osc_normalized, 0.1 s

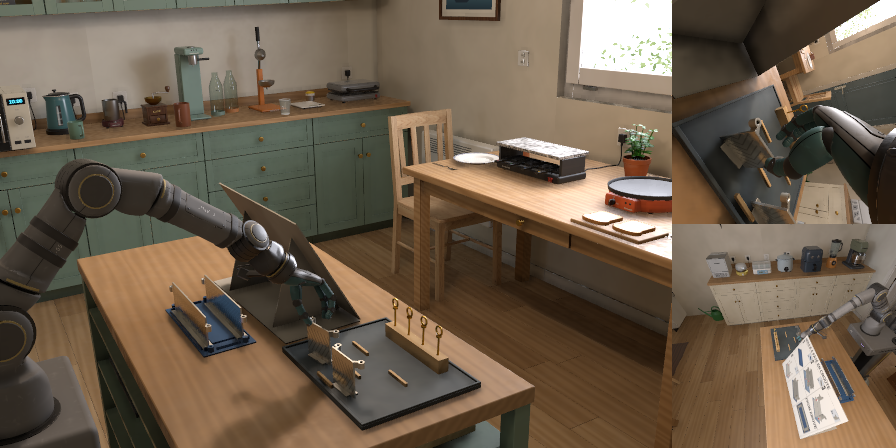R 629 21 101, 10 -33 -94, 99 16 5, 28, tips 13 18 104, 18 60 105, 3 59 105. Base. Camera 66 -1125 716, 45 84 -31, 87 -48 -4

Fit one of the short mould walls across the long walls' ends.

[0.000, 0.000, -0.058, -0.006, -0.008, -0.001, 0.48, 0.000, 0.007, 0.000, 0.000, -0.014, 0.000, 0.000, -0.014, 0.000, 0.000, 0.000, 0.000]
